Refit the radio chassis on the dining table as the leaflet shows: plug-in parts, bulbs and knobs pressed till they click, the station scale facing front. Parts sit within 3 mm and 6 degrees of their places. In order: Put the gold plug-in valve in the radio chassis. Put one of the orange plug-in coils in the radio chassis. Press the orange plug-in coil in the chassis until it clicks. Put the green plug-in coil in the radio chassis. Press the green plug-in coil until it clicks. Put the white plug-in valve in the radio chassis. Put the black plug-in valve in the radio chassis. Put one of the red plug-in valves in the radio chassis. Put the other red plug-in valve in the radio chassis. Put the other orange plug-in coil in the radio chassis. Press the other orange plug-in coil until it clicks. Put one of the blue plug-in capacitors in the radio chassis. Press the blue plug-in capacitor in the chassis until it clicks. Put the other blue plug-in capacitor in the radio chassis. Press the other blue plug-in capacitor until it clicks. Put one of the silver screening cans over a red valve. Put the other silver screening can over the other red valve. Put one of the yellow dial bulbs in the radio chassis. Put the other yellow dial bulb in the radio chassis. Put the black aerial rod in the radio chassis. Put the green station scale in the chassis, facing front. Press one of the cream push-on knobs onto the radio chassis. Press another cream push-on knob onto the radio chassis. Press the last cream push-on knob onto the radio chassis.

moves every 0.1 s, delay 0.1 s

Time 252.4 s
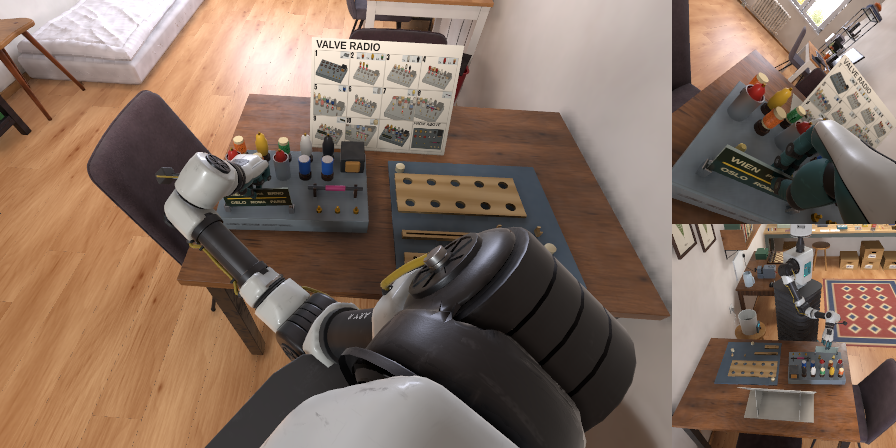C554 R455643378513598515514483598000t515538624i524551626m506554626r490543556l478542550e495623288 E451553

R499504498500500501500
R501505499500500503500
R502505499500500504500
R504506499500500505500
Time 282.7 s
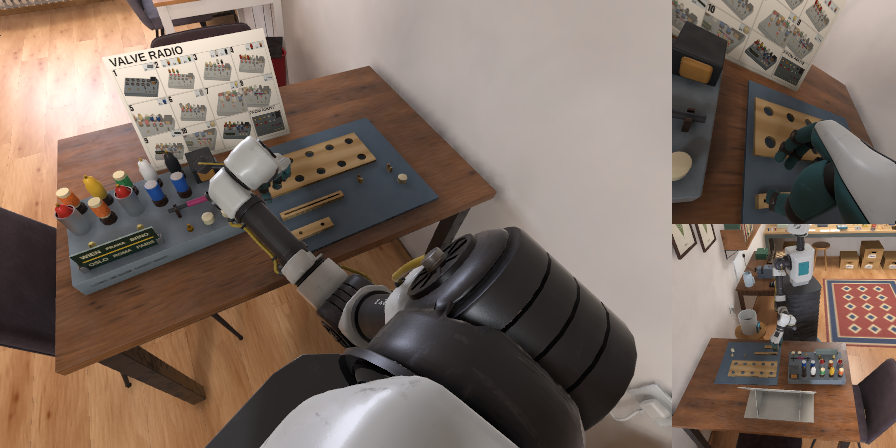C554 R466648384502600502502498600032t515523624i524570625m506570625r490539564l479539558e510625297 E451553

R556504519500510500500l500500501
R556504519500510501500r500501501
R556503519500510501500r500501501
R556504519500510500500
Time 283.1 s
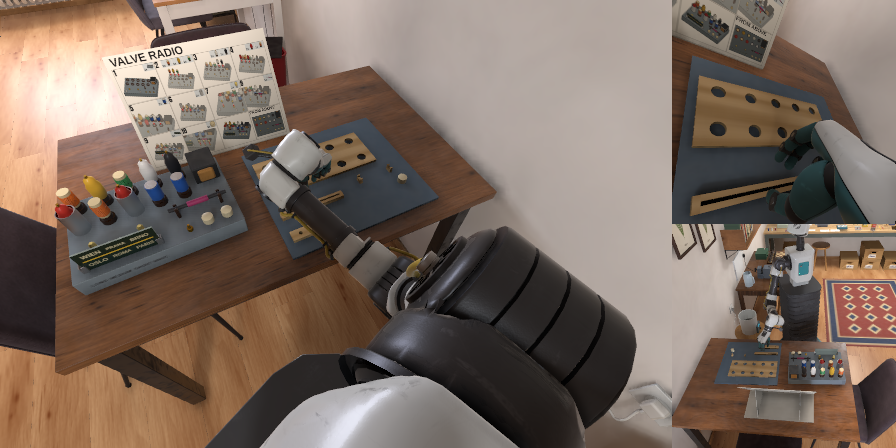C554 R488651392501600501516499599032t515523624i524570625m506570625r490540565l479539559e531623305 E451553

R556504520500510500500
R556504520500510500500
R557503520500510500500
R556504519500510500500
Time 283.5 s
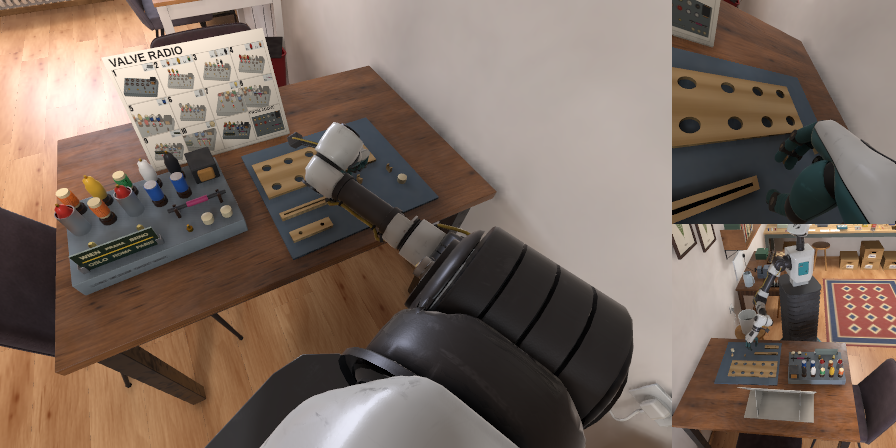C554 R508653399501600501528499596032t515523624i524570625m506570625r490540566l479539559e551615311 E451553

R556504519500510500500
R555504519500510501500
R555503519500510500500
R553504518500510500500
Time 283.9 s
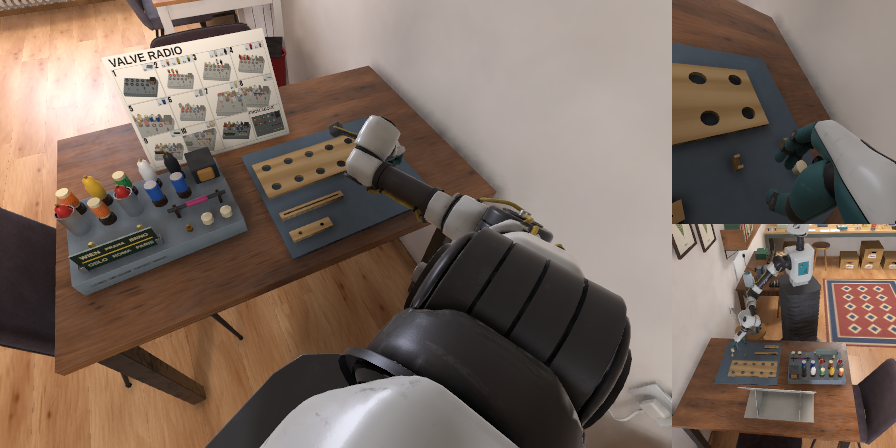C554 R530655407500600500541500591032t515523624i524570625m506570625r490540566l479539559e566603316 E451553

R543508515500508500500
R531511510500506500500
R516508504
hold
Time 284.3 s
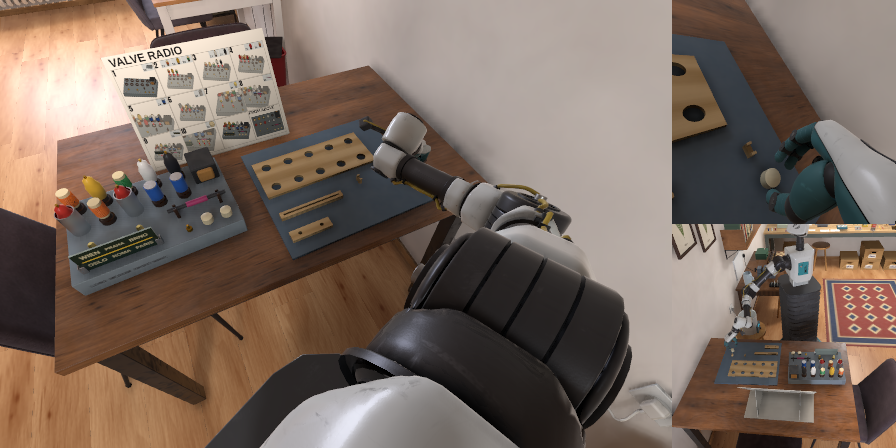C554 R549660414500600499552501586032t515523624i524570625m506570625r490540566l479539559e569597319 E451553

R500498499
hold
hold
R500507499
R500515499
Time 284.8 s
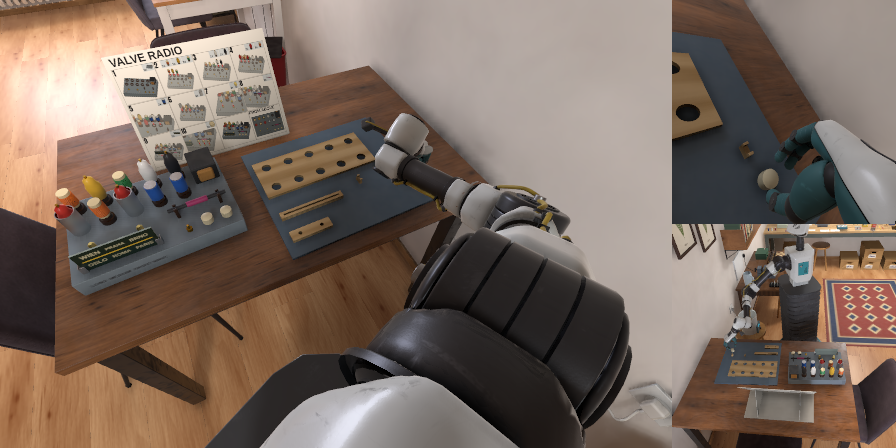C554 R550660414500600500552500586032t515523624i524570625m506570625r490540566l479539559e569597319 E451553

R500518499
R499515500
R499508500
R500502499
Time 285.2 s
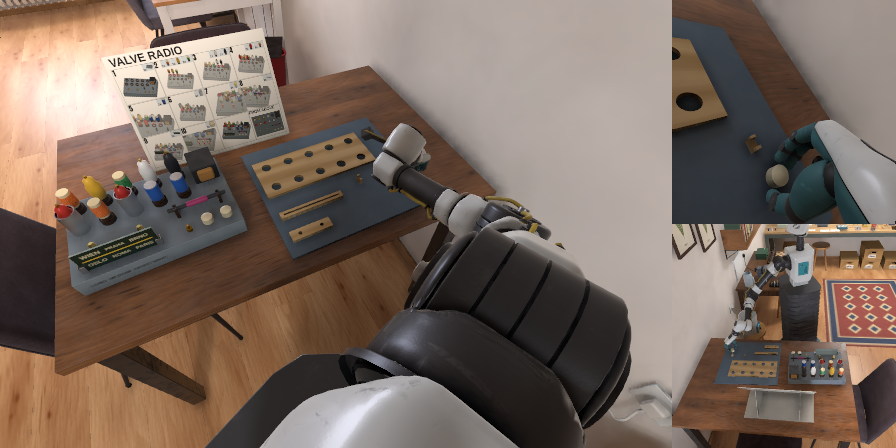C554 R550667414500600499552501586032t515523624i524570625m506570625r490540566l479539559e565602317 E451553

hold
hold
R499498499
Rt500505500i500495500m501495500
hold
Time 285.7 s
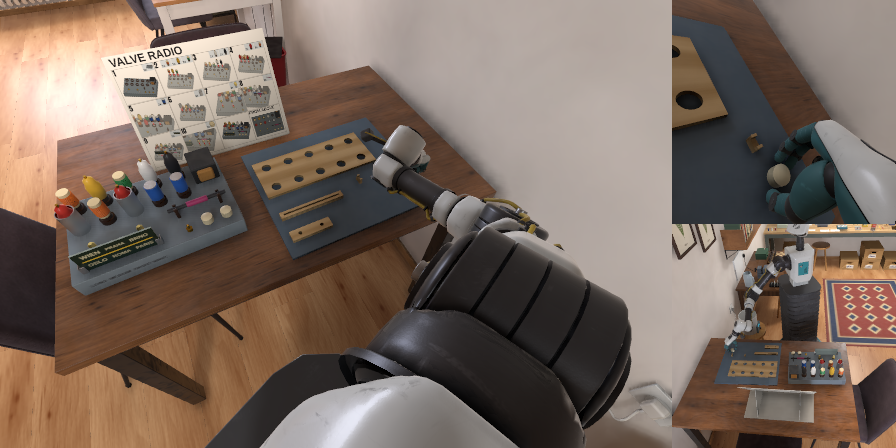C554 R550668414500600500552500586032t515523624i524570625m506570625r490540566l479539559e564603317 E451553

Rt500505500i500495500m500495500
Rt500504500i500495500m500495500
Rt500504500i500495500m500495500
Rt500499500i500495500m500500499
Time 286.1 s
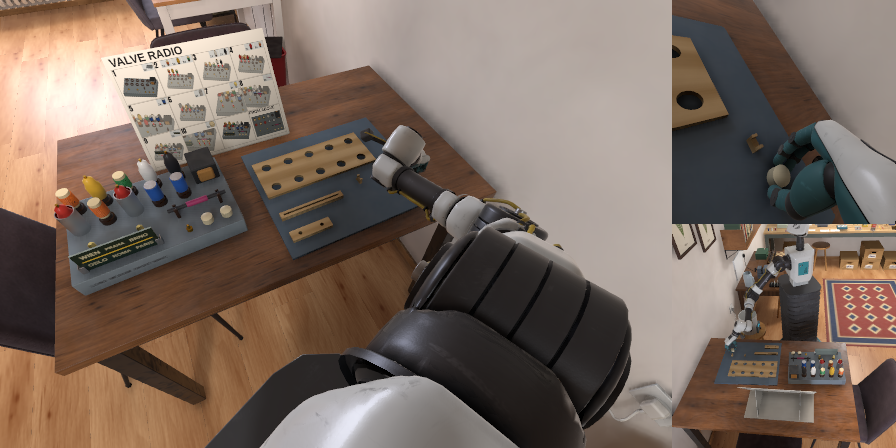C554 R550668414500600500552500586021t515528624i524564625m506564626r490540566l479539559e564603317 E451553

Rt500505499i499499500m500498499
Rt501512497i499497499m500495498r500500498l500500498
Rt501513496i499497498r500500497l501500497
Rt501511497i499495498
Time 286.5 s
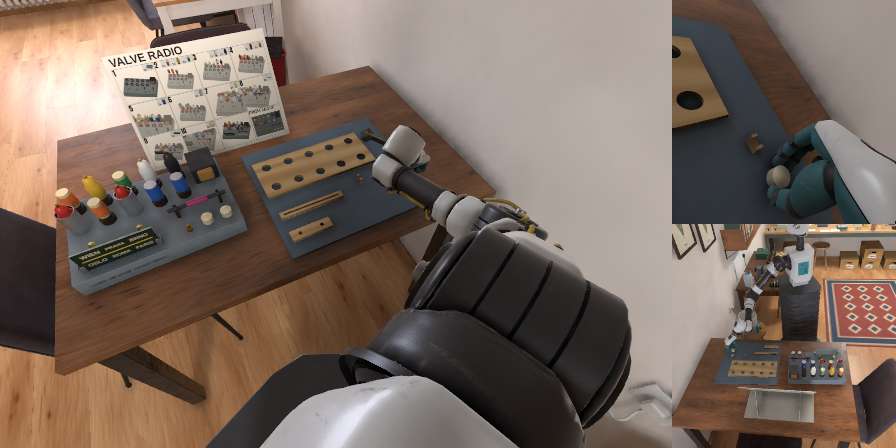C554 R550668414500600500552500586019t515529624i524563626m507563625r490540565l479539559e564603317 E451553

R498492498t501511497i499494498m499493498r500500497l501501497
R494481497500498500500r500500497
R484475493501494500500l500500498
R470478487500490500500r500500497l500500498
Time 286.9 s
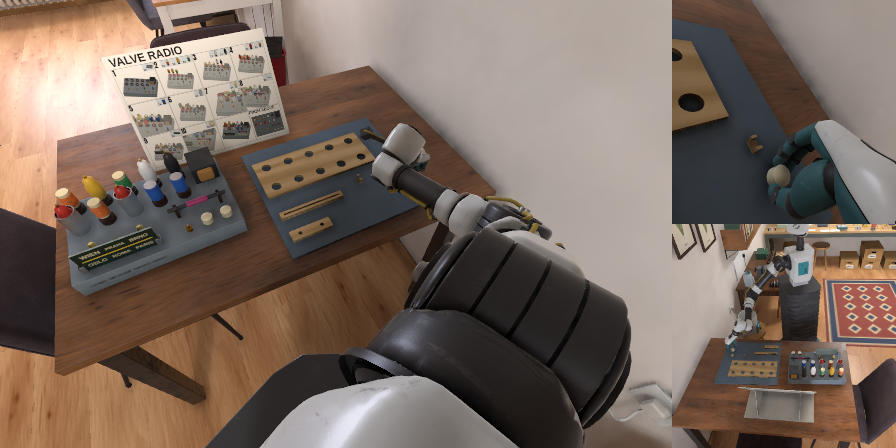C554 R549665414500600500551500586018t515530624i524563625m506563626r491540561l479540555e566601317 E451553

R457485482500486500500
R449489480500483500500t500512497i499494498r500501497l500501498
R446490479500482500500l500501498
R445490478499482500500m500493497r499501498
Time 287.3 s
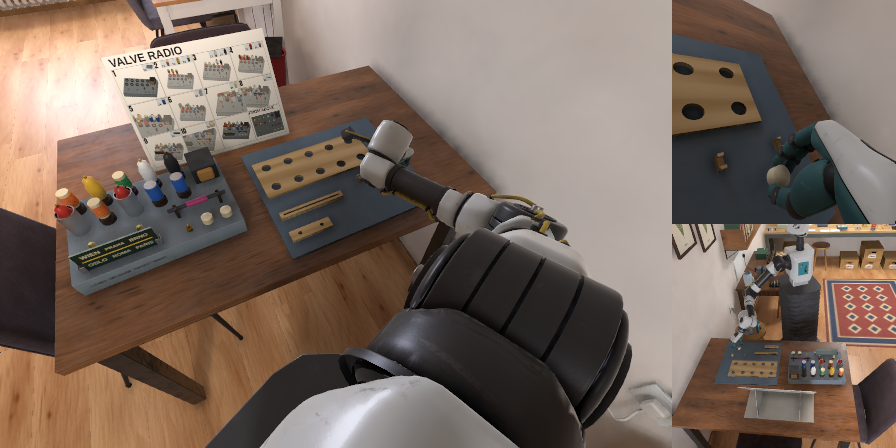C554 R534659408500600501535499594018t515530624i524563625m506563626r491540558l479540553e569600316 E451553

R445490478499481500500t501513496r499501499l500501499
R445490478500481500500
R446490478500482501500
R445490478500482501500t501513497r500502499
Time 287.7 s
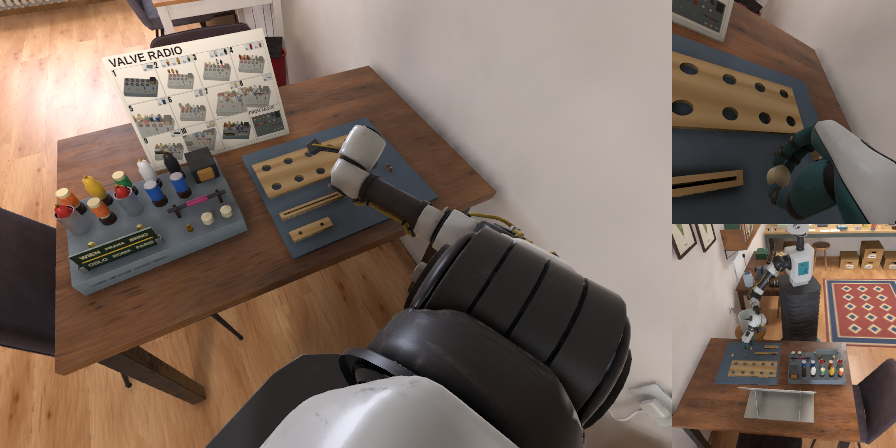C554 R512655400501600500510500600018t515529624i524562625m506562625r490541557l478542551e562609312 E451553

R446491478500482500500
R445490478500482500500i499493498
R445490478500481500500t501514496m500493497
R445490478499481500500
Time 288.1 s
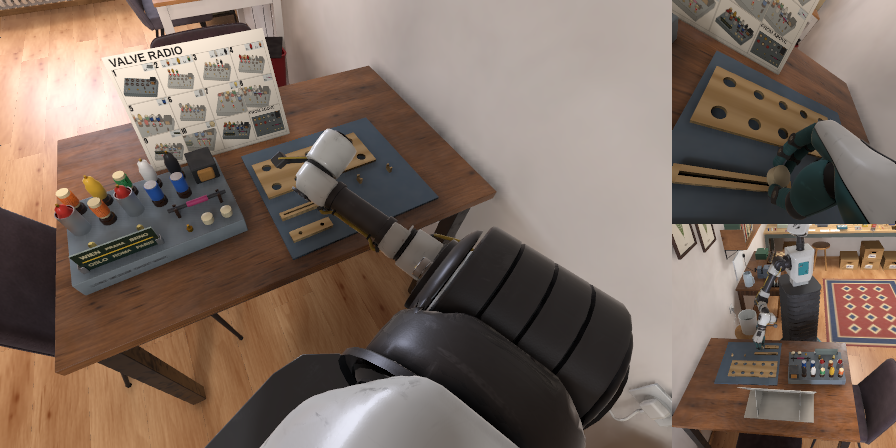C554 R491652391500600500485500599018t515529624i524562625m506562625r490543556l478542551e548618307 E451553

R446490478500481500500t501515496
R445490478500482501500
R445490478500482501500
R446490478500482500500
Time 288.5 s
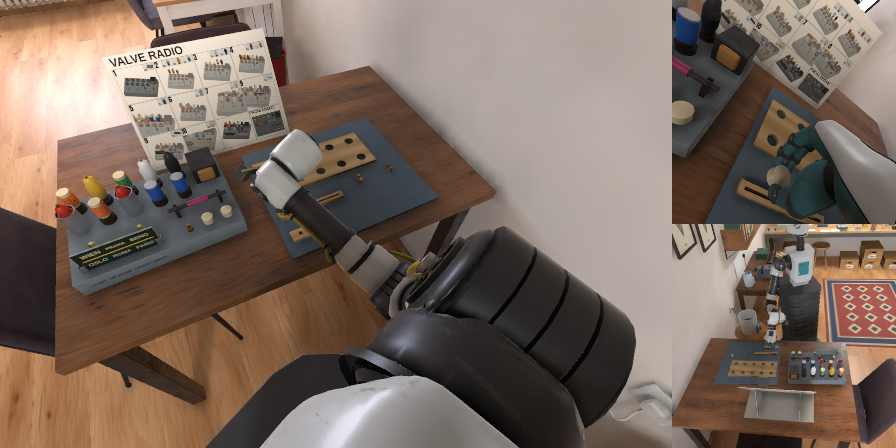C554 R469648383500600500460500592017t515529624i524562625m506562625r490543556l478542551e529624302 E451553

R446490478500482500500
R446490478500482500500
R446490478500482501500
R447491478500482501500
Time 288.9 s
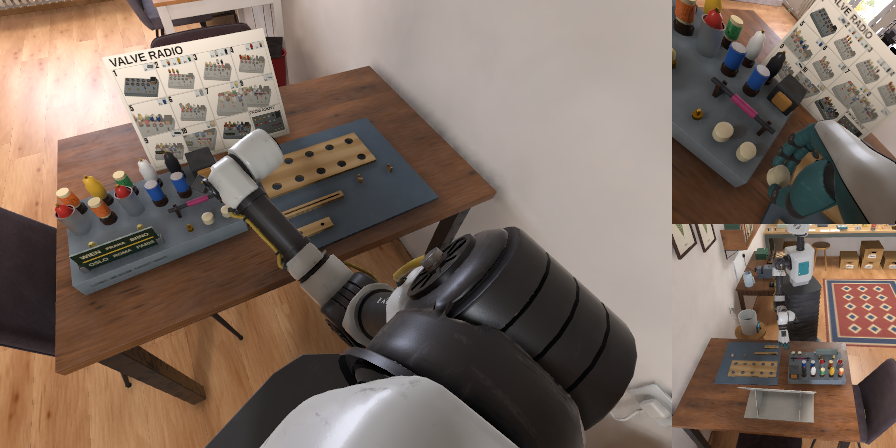C554 R447645374500600500438500579017t515530624i524562625m506562625r490543556l478542551e509624298 E451553

R448492478500482500500
R450492479500483500500
R457497481500485500500
R469505486500489501500
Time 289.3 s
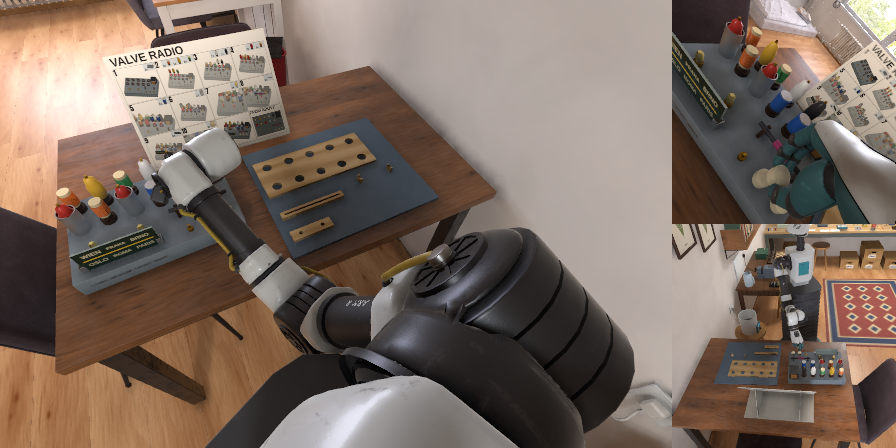C554 R426642366501600500421500561017t515530624i524562625m506562625r490543556l478542551e492620294 E451553

R481515491500493501500m500492497
R492523495t501516495
R498521498
R500512498
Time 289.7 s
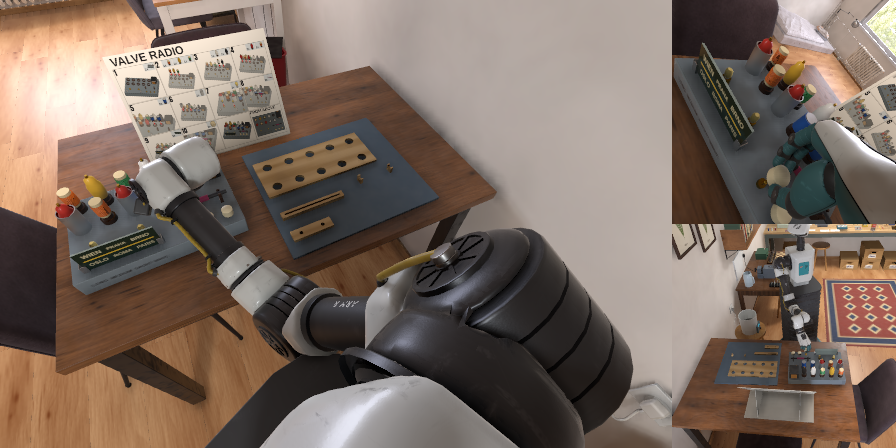C554 R417648362500600500414500552017t515530624i524562625m506562625r490543556l478542551e488618292 E451553

R500501499
hold
hold
R501498499503500500500
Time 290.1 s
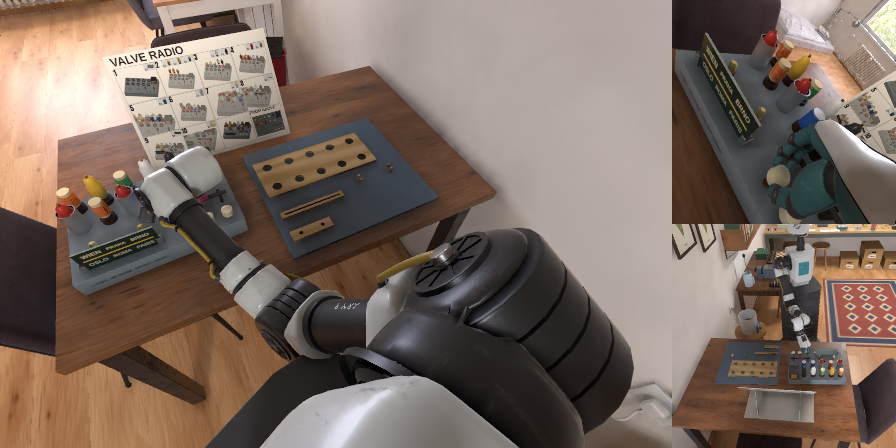C554 R417651362500600500415500552017t515530624i524562625m506563625r490543556l478542551e488618292 E451553

R501498499506500499500
R501500498
R500501498
R500503499
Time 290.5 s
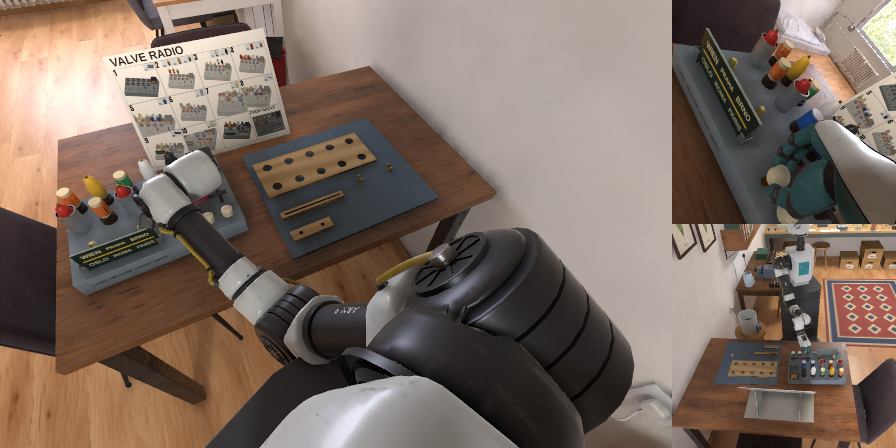C554 R417651363501600505415498552017t515530624i524562625m506563625r490543556l478542551e488619290 E451553

R500503499
R500503499
R500504498
hold
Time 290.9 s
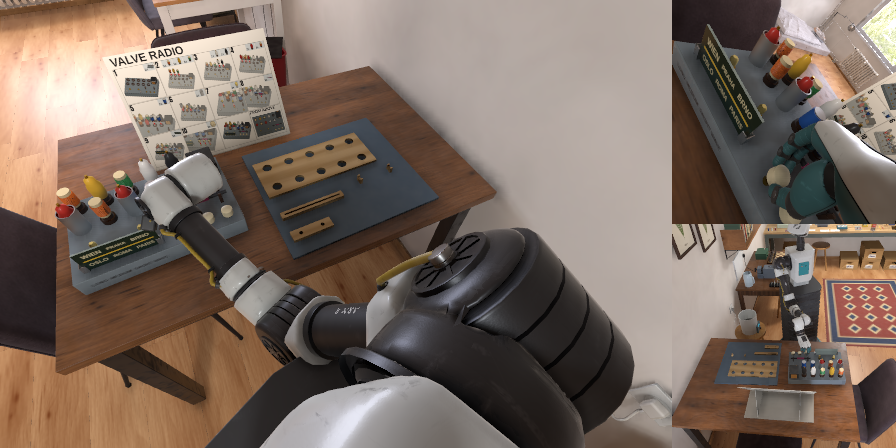C554 R417652363500600505415498552017t515530624i524562625m507563625r490543556l478542551e489619290 E451553

hold
hold
hold
hold
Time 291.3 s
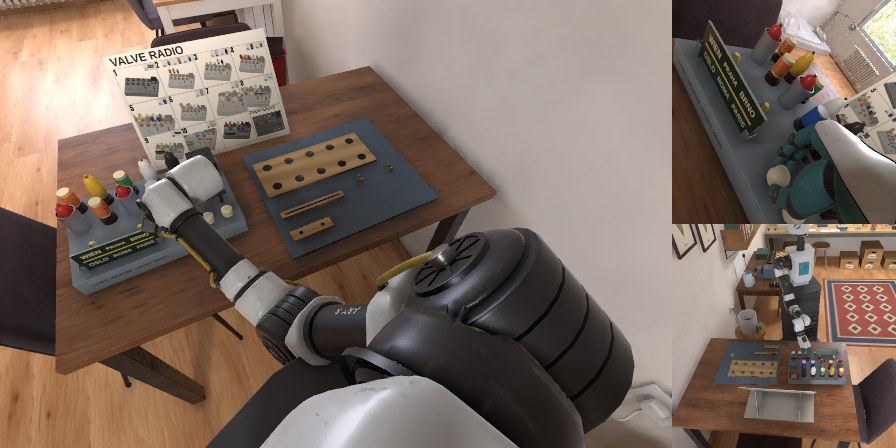C554 R417654362501600505415498552017t515530624i524562625m507563625r490543556l478542551e489619290 E451553

R501503499t502524492i498489497m499488495
R501508499t503530488i497486495m499484493
R501512498i497485495
R502514498t503531488
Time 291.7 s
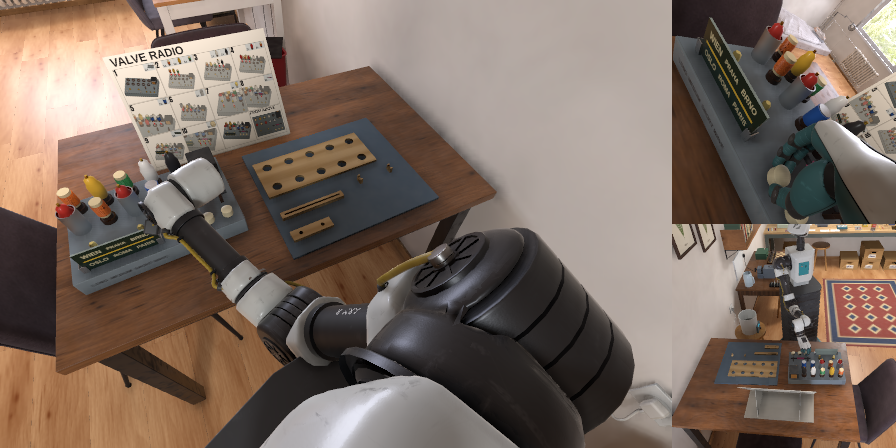C554 R417655363500600505415497552016t515530624i524562625m506562625r490543556l478542551e489620290 E451553

R502514498
hold
hold
R501506498
R501501499
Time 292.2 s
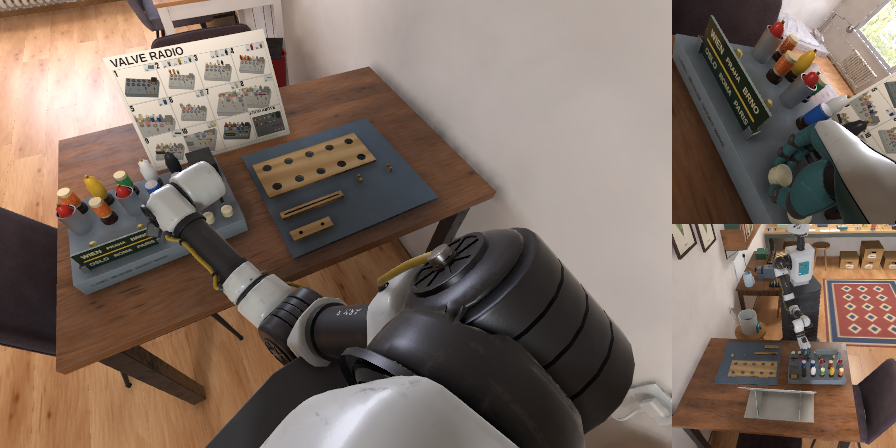C554 R417656363499600506415496552016t515530624i524561625m506561625r490543556l478542551e489620290 E451553

R500497499
R500494499500500499500
R500494499
hold
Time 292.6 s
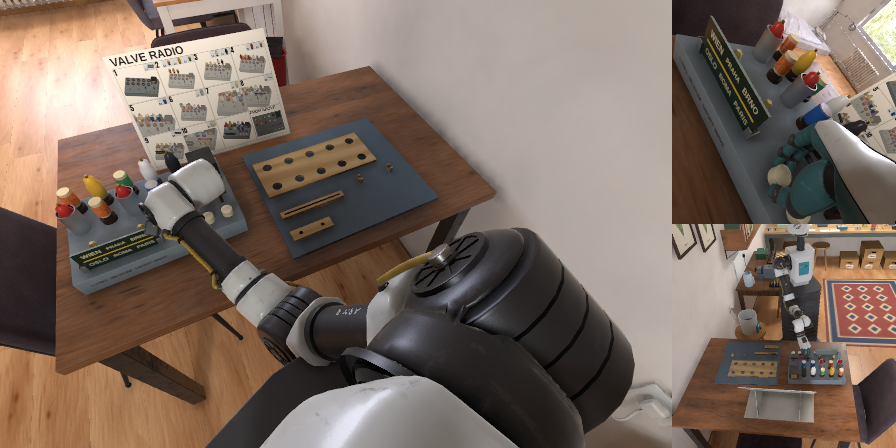C554 R417656362501600505415498552016t515530624i524562625m506562625r490543556l478542551e489620289 E451553

hold
Rt502516495i499492498m500492497
R500494500t500499500i500499500m500499500
R502481500t500498500i500502500m500502500
R505468502t500496500i499504500m500504500
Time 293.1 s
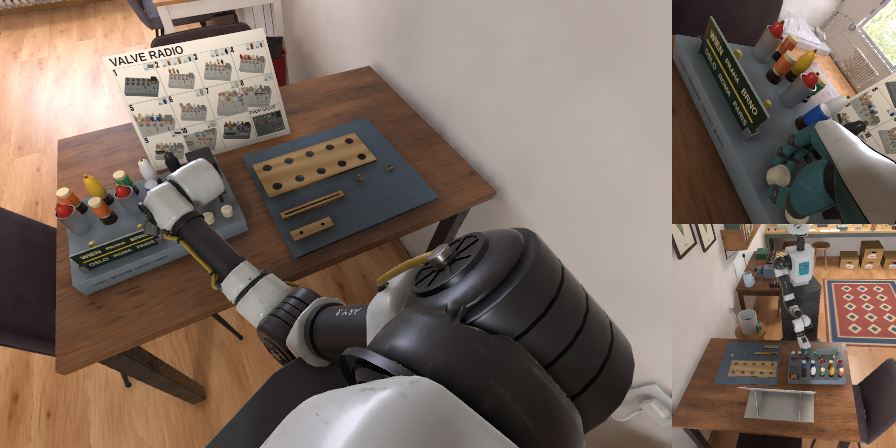C554 R417655362501600505415498552019t515528625i524563626m506563626r490543556l478542551e489620289 E451553

R515465506t500494499i499507499m500508499r500499502l500499501
R527472512498500500500t500495500i500506500r500497503l500500503
R539476519m500504500r500499505l500499503
R545477523498500500500r500499503l501497504
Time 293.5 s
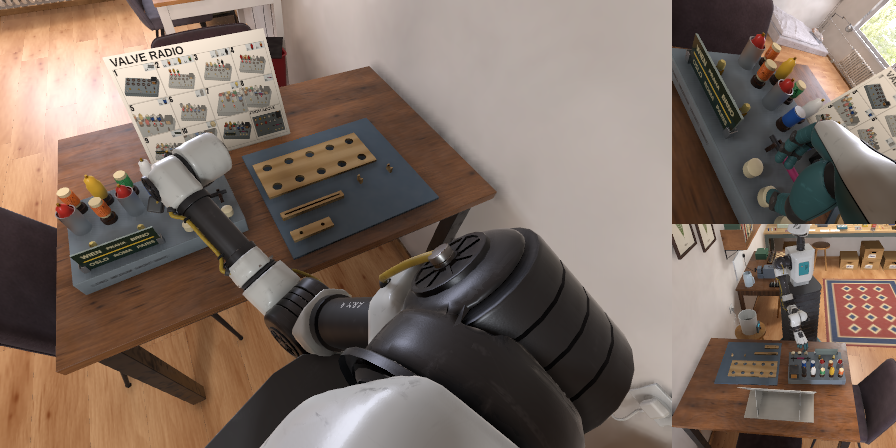C554 R425642367500600505415498552032t515523624i524570625m506570625r490541558l478541553e491620293 E451553

R548478523498500500500t500501500r500500502l501498505
R548477524498500500500r500500502
R547478523498500500500r500500502
R545478522498500500500r500500502l500500502
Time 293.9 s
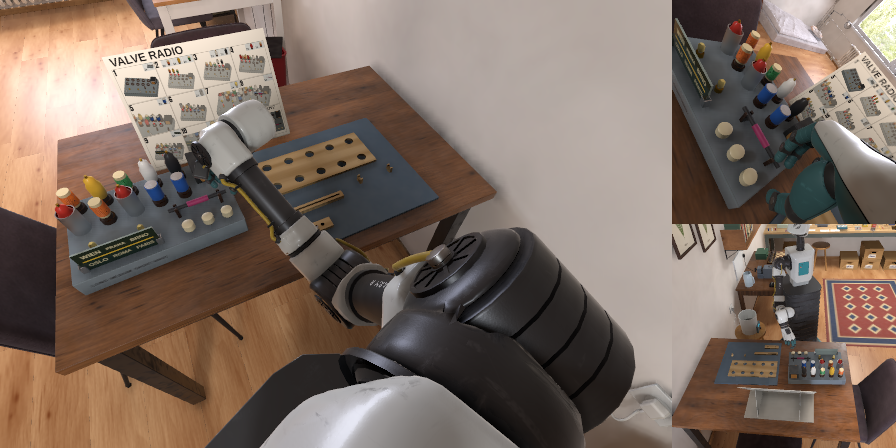C554 R441635375500600503415498552032t515523624i524570626m506571625r490541562l479539558e507620306 E451553

R537482518498500500500r500500502
R529486514r500500502
R515491507499500500500r500500502
hold
